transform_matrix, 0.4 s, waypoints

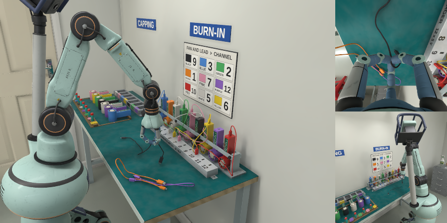R 330 -109 108, 1 1 -100, 87 -49 0, 0, tips 0 -6 135, 6 4 134, -5 3 135. Base. Camera -134 -1077 683, 45 81 -37, 87 -49 -1
matrix: 0.485 0.874 0.009 0.330 0.874 -0.485 0.008 -0.109 0.012 0.004 -1.000 0.108; gripper: 0.000; thumb: 0.000 -0.006 0.135; index: 0.006 0.004 0.134; middle: -0.005 0.003 0.135
base: 0.000 0.000 0.000

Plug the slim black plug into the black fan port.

matrix: 0.497 0.868 -0.006 0.327 0.868 -0.497 0.005 -0.094 0.001 -0.007 -1.000 0.034; thumb: 0.000 0.003 0.128; index: -0.004 -0.002 0.126; middle: 0.006 -0.003 0.127
